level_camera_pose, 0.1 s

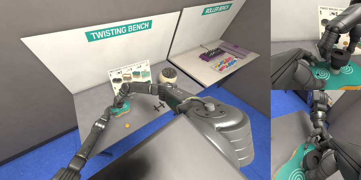R -134 686 374, 2 100 1, -88 2 -47, 46, tips 13 9 105, 21 68 106, 6 68 106, -8 34 55, -18 33 49. L -178 723 345, 56 70 44, 54 10 -84, 41, tips 14 -13 105, 20 -67 105, 5 -66 105, -8 -34 56, -17 -33 50. Base. Head -31 52. Camera 790, 0 79 62, 100 0 0
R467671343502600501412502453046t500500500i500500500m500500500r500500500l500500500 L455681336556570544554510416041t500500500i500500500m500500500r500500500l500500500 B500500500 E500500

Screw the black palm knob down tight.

R466671343501600499401501516030t501522497i498487498m499487496r500500498l501500499 L455683336555571544554510416037t488498499m498505499r499500500
